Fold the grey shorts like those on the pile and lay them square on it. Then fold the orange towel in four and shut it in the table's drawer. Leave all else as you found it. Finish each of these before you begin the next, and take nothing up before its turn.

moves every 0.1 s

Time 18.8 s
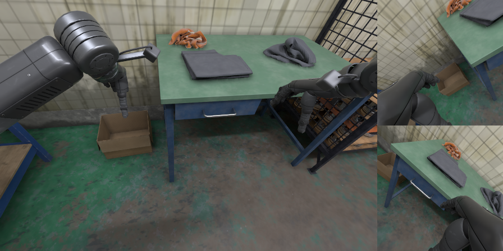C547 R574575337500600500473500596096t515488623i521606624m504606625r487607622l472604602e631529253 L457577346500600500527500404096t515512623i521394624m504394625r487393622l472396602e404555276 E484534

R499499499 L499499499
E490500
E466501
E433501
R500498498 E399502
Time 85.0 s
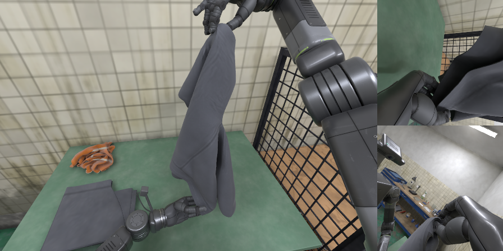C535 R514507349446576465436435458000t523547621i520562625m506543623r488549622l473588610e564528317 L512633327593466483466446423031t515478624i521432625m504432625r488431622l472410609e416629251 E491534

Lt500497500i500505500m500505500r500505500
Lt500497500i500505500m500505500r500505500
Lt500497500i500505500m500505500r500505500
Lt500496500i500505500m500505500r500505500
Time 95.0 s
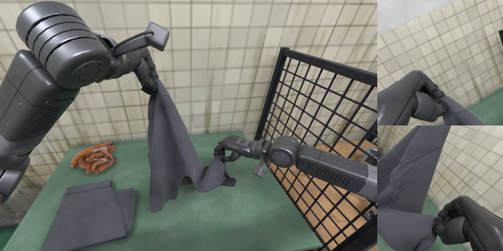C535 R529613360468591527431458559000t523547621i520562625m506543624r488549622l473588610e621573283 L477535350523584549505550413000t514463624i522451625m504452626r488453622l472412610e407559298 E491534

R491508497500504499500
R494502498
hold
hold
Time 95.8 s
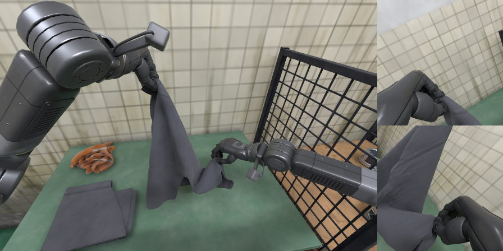C535 R527615360469591528432458560000t523547621i520562625m506543624r488550622l473588609e620576284 L477535350523584549505550413000t514463624i522451625m504452626r488453622l472412610e407559298 E491534

R499499498500500501500t493482503i501507500m498525503r499519502l500493500
Rt492470504i501514501m499532503r499523501l500492500
Rt492466504i501515501m498530502r500515499l501492500
Rt497479501i500510500m499516499l500501499
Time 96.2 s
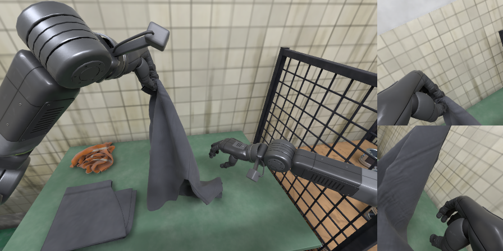C535 R527614360468590528433457560042t515519624i521576626m504575626r487572623l472580610e620576284 L477535350523584549505550413000t514463624i522451625m504452626r488453622l472412610e407559298 E491534

Rt499493500i500503500m499505499r501506498l500499499
hold
Rt500502500i500499500
hold
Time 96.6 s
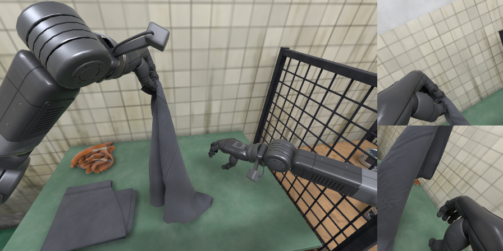C535 R527614360468590528433457560046t515516624i521577625m504577625r488577621l472579609e620576284 L477535350523584549505550413000t514463624i522451625m504452626r488453622l472412610e407559298 E491534

hold
hold
R499499499
R498499499
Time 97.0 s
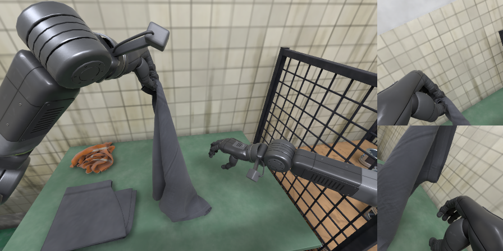C535 R527614360468590528433457560045t515517624i521577625m504577625r488577621l472579609e620576284 L477535350523584550505550413000t514463624i522451625m504452626r488453622l472412610e407559298 E491534

R497499499
hold
hold
hold
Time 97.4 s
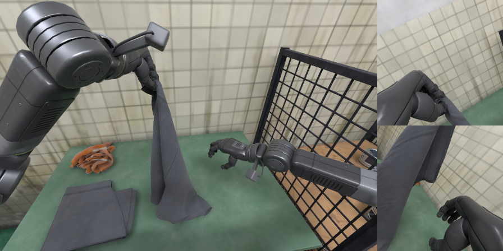C535 R526615360468590528433457561045t515517624i521577625m504577625r488577621l472579609e620576284 L477535350523584549505550413000t514463624i522451625m504452626r488453622l472412610e407559298 E491534

hold
R501497496501500500500t500496500i500504500m500503500r500504500l500504500
R504495494t500491500i500509500m500509500r500509500l500509500
R508493491502501501500t500485500i500514500m500514500r500514500l500514499
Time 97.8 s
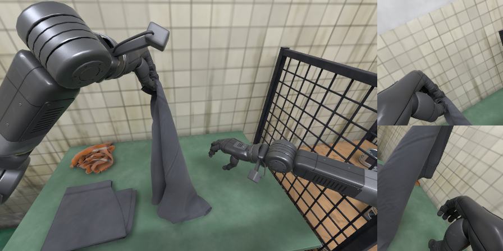C535 R528614359468590529433457560056t515512624i521583625m504583625r488583621l472586609e620575283 L477535350523584549505550413000t514463624i522451625m504452626r488453622l472412610e407559298 E491534

R511492488503502502500t500483500i500516500m500516500r500515500l500514497
R512491486503502503500r500512500
R512491486502501503500
R511491488502501502500i500502500
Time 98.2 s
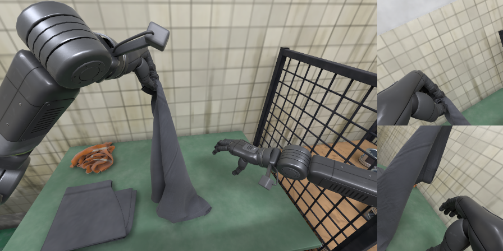C535 R533610354465588533436452560084t515497624i521596625m503596625r488597621l472595607e625572276 L477535350523584550505550413000t514463624i522451625m504452626r488453622l472412610e407559298 E491534

R511491488502502502500
R511491487503502502500l500502499
R512491487503502503500
R512491487
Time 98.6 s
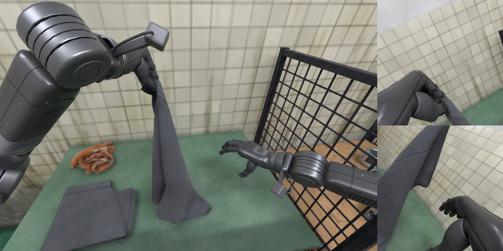C535 R538607350463585537440447560085t515497624i521597625m503596625r488597621l473596607e629568269 L477535350523584549505550413000t514463624i522451625m504452626r488453622l472412610e407559298 E491534

R512491487502501502500
R512491487503502502500
R511492487503502503500
R509493490
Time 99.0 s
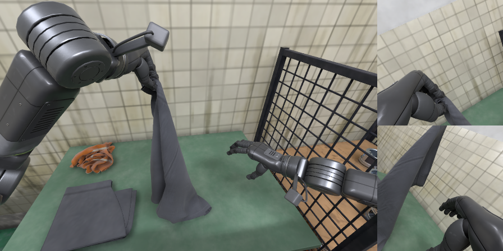C535 R542604346462583541442444559085t515497624i521597625m503596625r488597621l473595607e632562261 L477535350523584549505550413000t514463624i522451625m504452626r488453622l472412610e407559298 E491534

R506495492501501501500
hold
hold
R499499499
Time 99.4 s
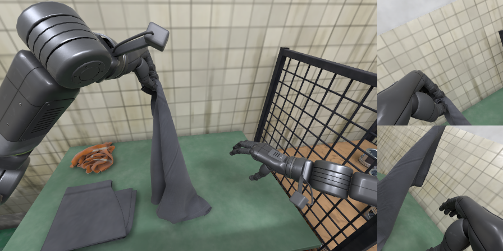C535 R544603344461582542443443559085t515497624i521597625m503596625r488597621l473595607e633560259 L477535350523584550505550413000t514463624i522451625m504452626r488453622l472412610e407559299 E491534

hold
hold
hold
hold
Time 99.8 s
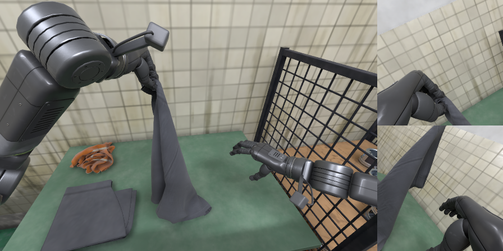C535 R544603344461582542443443559085t515497624i521597625m503596625r488597621l473595607e633560259 L477535350523584549505550413000t514463624i522451625m504452626r488453622l472412610e407559298 E491534

hold
hold
hold
hold
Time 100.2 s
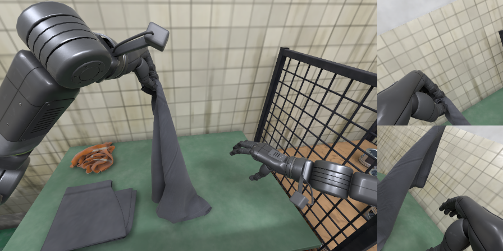C535 R544603344461582542443443560085t515497624i521597625m503596625r488597621l473595607e633560259 L477535350523584550505550413000t514463624i522451625m504452626r488453622l472412610e407559298 E491534

hold
hold
hold
hold
